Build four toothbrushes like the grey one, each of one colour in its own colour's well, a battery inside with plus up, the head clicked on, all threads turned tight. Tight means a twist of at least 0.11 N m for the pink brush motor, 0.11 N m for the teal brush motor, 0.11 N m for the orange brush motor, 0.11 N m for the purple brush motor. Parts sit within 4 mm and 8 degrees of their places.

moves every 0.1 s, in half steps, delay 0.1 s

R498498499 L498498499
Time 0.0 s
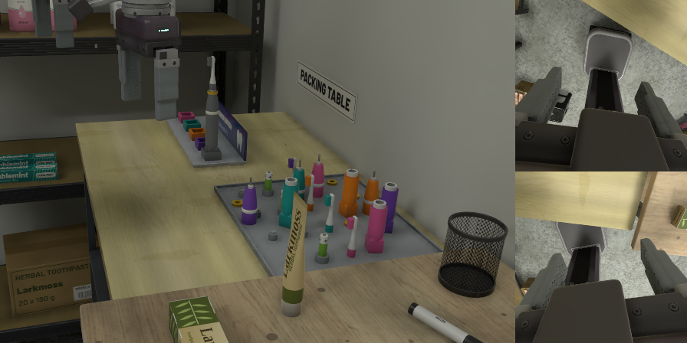C522 R466561458500600499560500420094e431449437 L416552521500600500561500420094e371445506

R495498485
R489498465
R483496437
R478494411
R475494397
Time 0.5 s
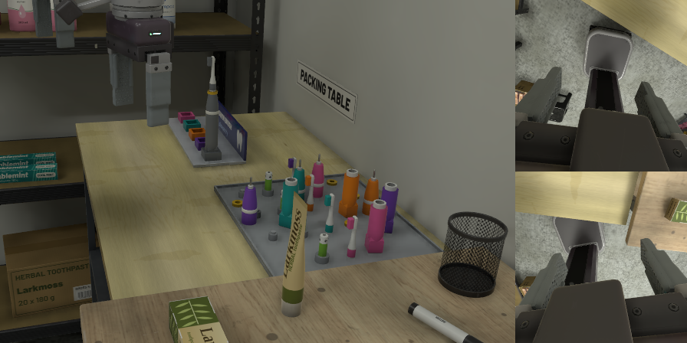C522 R465561451499600500560500420094e428448434 L416552521500600500561500421094e371445506

R473496393
R471496392
R473496393
R473496393
R473496393497502498500
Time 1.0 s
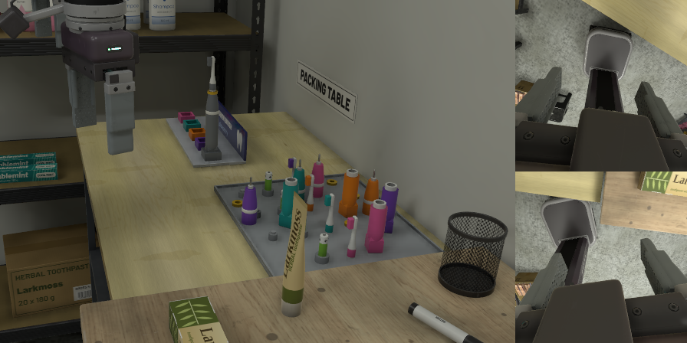C522 R458560421499600501561501420094e421445422 L416552521500600500561500421094e371445506

R473494393
R473494393
R472496390
R472496390
R471496392
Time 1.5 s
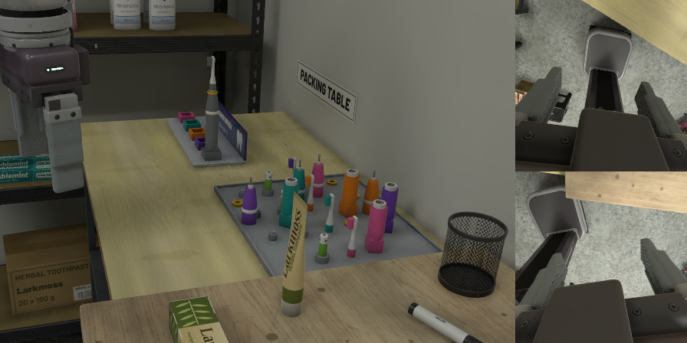C522 R451560393501600502560501420094e418445414 L416552521500600500561500421094e371445506

R471496392
R473496393
R474496396
R476496411
R481498433
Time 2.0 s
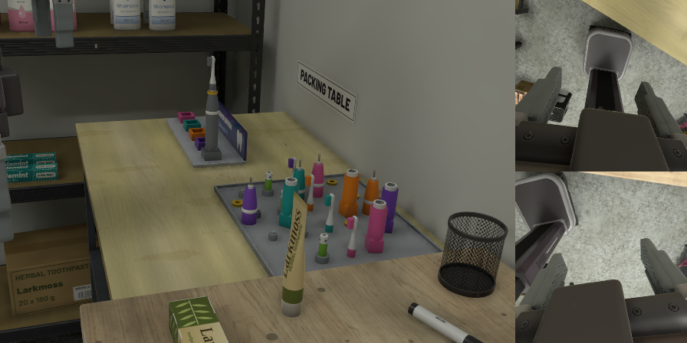C522 R444559366501600502560501420094e419447402 L416552521500600500561500421094e371445506

R490498460
R495498485 L498500503
hold
hold
hold
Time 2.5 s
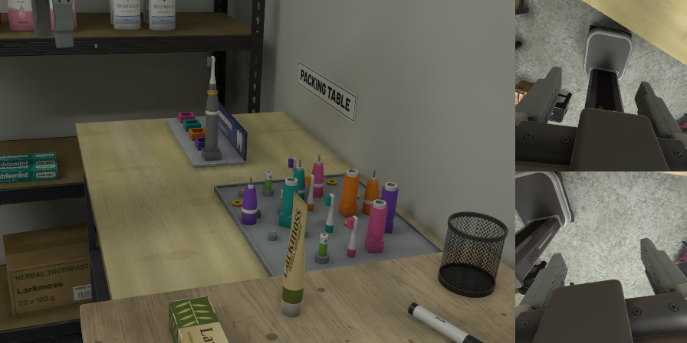C522 R443559359500600501560500420094e419449397 L416552521500600500561500421094e371445506

hold
hold
R497496501
hold
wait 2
B502500503
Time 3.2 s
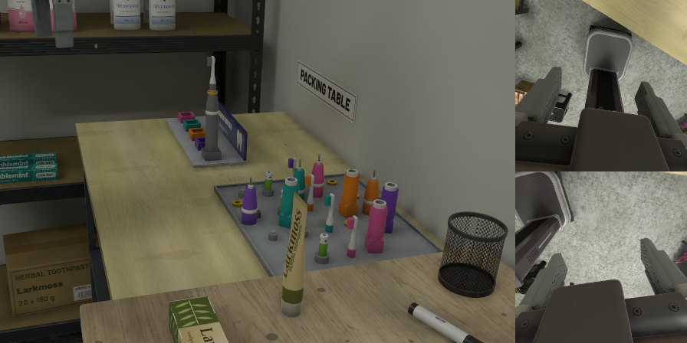C522 R443558359500600500560500420094e419449397 L416552521500600500561500421094e371445506

B506501510
B511501521
B517502532
B523503542
B529504551
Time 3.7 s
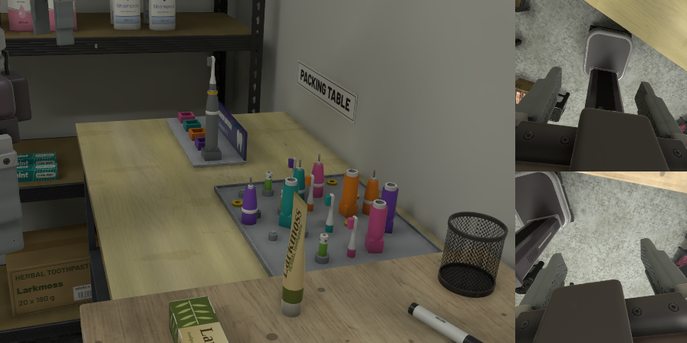C522 R450558366500600501564500423094e426449403 L414551526501600500565500424094e371445509

B533505559
B536506566
B539507571
B542507576
B543508578
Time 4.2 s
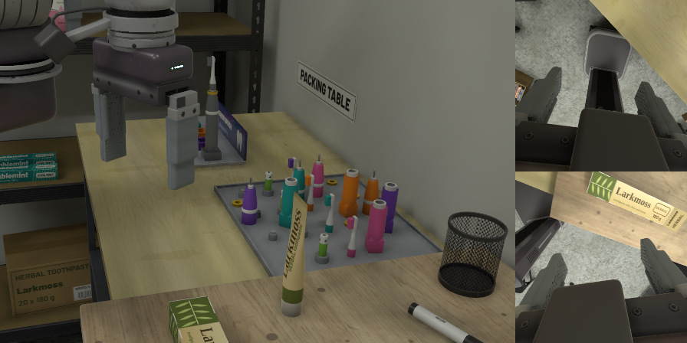C522 R480558401500600500580500440094e446449432 L408552550500600500581500441094e369445523

B544508580
R498498503 B544508580
B544507579
B542507575
B539507571
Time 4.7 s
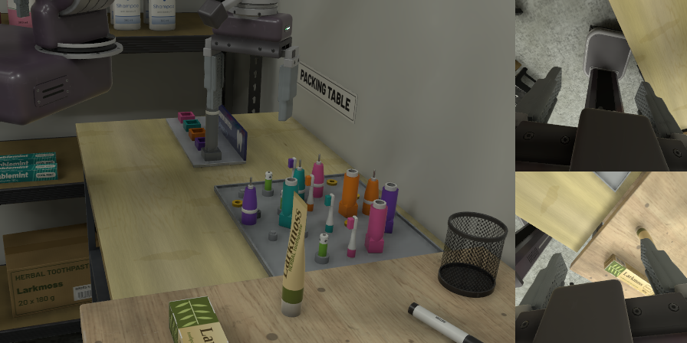C522 R504558457500600500594500466094e463449476 L392552578500600500594500467094e363445540

B536506566
B532505559
B527504550
B522503541
B517502531
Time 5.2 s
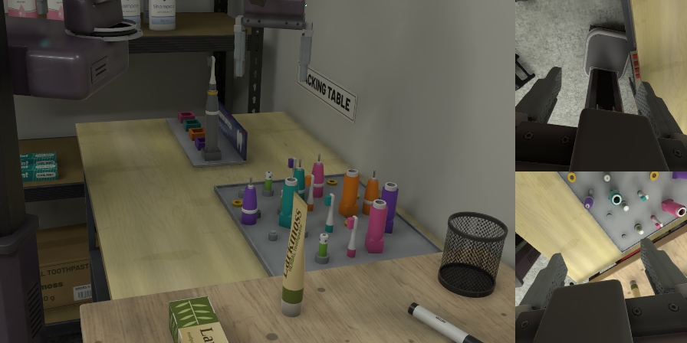C522 R511558504500600500599500489094e467449512 L374552595500600500599500490094e354445551

B512502521
B506501510
hold
hold
hold
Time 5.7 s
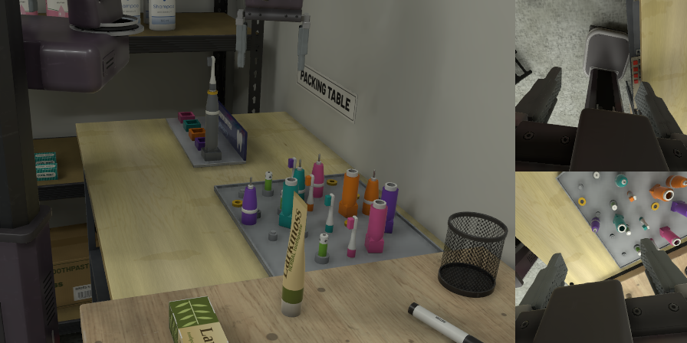C522 R511558517500600500600500496094e466449523 L368552599500600500600500497094e351445554

hold
hold
R499488502500506500500
R505480496500514500500
R520494484500524500500
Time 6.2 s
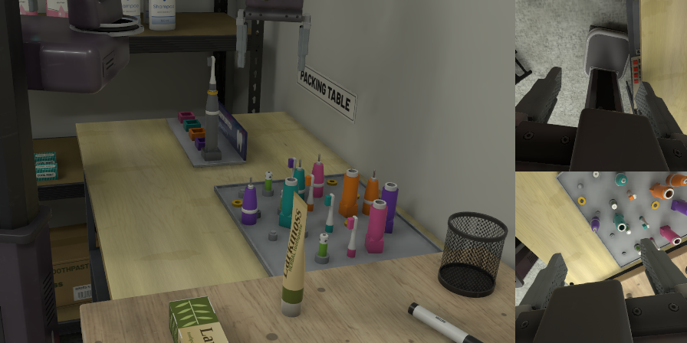C522 R511558517500600500600500494094e466448523 L368552599500600500600500497094e352445554

R536516473500530500500
R547538466500534500500
R553552465500536500500
R554558463500536500500
R554556463499536497500
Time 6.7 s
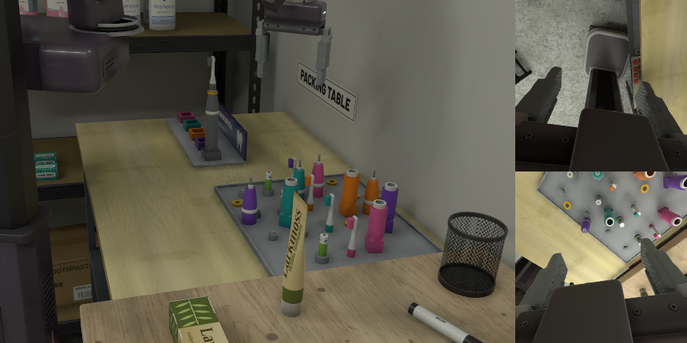C522 R521563510499600501594501467094e477454519 L368552599500600500600500497094e352445554

R552554462499536497500
R552556462498536499500
R554556463498536499500
R556556464499536497460
R554556463499536497460
